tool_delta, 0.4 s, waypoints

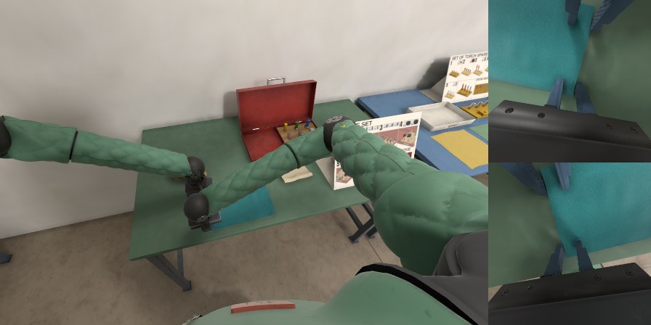R -137 780 344, 3 99 16, 97 -7 25, 24. L -165 780 444, 10 99 -12, -97 7 -25, 24. Base. Head -14 49. Camera 795, 0 76 65, 100 0 0

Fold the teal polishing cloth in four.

R501500502500500500492 L500500501500500500492 B500500500
